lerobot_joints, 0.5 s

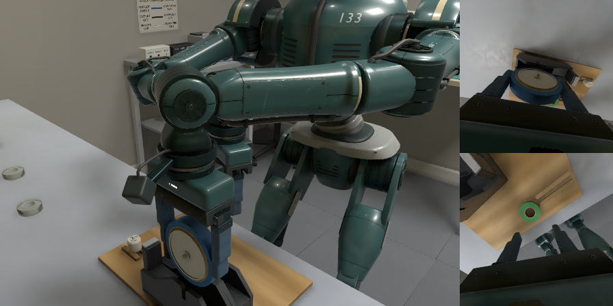R joints 70 18 -75 99 -108 100 -75, 422 -20 99, 0 1 -100, -48 -88 -1, 63. L joints 88 5 -86 42 -93 91 -149, 610 66 144, -1 -1 -100, -11 -99 1, 93. Torso joints 330. Base. Camera 902 349 466, -73 -55 -41, -60 80 0
{"right_j1.pos": 70.3, "right_j2.pos": 17.8, "right_j3.pos": -75.4, "right_j4.pos": 98.6, "right_j5.pos": -107.6, "right_j6.pos": 100.1, "right_j7.pos": -74.6, "right_grip.pos": 58, "left_j1.pos": 88.4, "left_j2.pos": 4.6, "left_j3.pos": -86.4, "left_j4.pos": 42.0, "left_j5.pos": -93.1, "left_j6.pos": 91.1, "left_j7.pos": -149.0, "left_grip.pos": 84, "t1.pos": 330.1, "forward.pos": 0.0, "left.pos": 0.0, "turn_left.pos": 0.0}

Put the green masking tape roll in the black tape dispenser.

{"right_j1.pos": 70.3, "right_j2.pos": 17.8, "right_j3.pos": -75.4, "right_j4.pos": 98.6, "right_j5.pos": -107.6, "right_j6.pos": 100.1, "right_j7.pos": -74.6, "right_grip.pos": 58, "left_j1.pos": 84.1, "left_j2.pos": 4.0, "left_j3.pos": -87.9, "left_j4.pos": 40.7, "left_j5.pos": -94.5, "left_j6.pos": 86.7, "left_j7.pos": -149.6, "left_grip.pos": 75, "t1.pos": 330.2, "forward.pos": -0.1, "left.pos": -0.2, "turn_left.pos": 0.0}
